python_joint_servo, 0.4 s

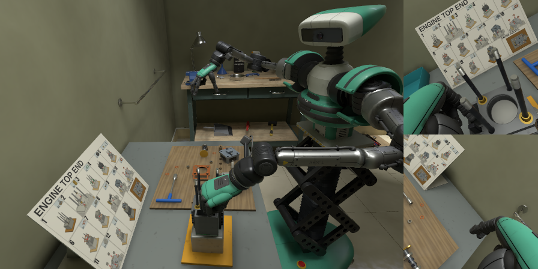R joints 92 68 -66 113 77 -78 35, 508 -245 321, 0 1 -100, 98 17 1, 96, tips 15 -13 123, 23 104 125, 6 106 125, -10 40 66, -22 39 59. L joints 80 73 -77 87 90 -48 9, 579 387 175, 2 -17 -98, -99 10 -3, 10, tips 15 -29 124, 15 -65 126, 7 -43 74, -10 -40 66, -21 -39 59. Torso joints 276. Base. Camera 656 871 646, -10 -89 -44, -99 13 -4
right.servo_j([1.614, 1.186, -1.159, 1.970, 1.338, -1.370, 0.605])
right.gripper.move(0.096)
right.move_thumb(0.015, -0.013, 0.123)
right.move_index(0.023, 0.104, 0.125)
right.move_middle(0.006, 0.106, 0.125)
right.move_ring(-0.010, 0.040, 0.066)
right.move_little(-0.022, 0.039, 0.059)
left.servo_j([1.402, 1.274, -1.347, 1.512, 1.569, -0.844, 0.158])
left.gripper.move(0.010)
left.move_thumb(0.015, -0.029, 0.124)
left.move_index(0.015, -0.065, 0.126)
left.move_middle(0.007, -0.043, 0.074)
left.move_ring(-0.010, -0.040, 0.066)
left.move_little(-0.021, -0.039, 0.059)
torso.move(0.276)
base.move(0.000, 0.000, 0.000)

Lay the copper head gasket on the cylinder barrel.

right.move_thumb(0.015, -0.012, 0.123)
right.move_index(0.023, 0.106, 0.125)
right.move_little(-0.021, 0.039, 0.059)
left.servo_j([1.414, 1.276, -1.338, 1.518, 1.568, -0.863, 0.164])
left.gripper.move(0.011)
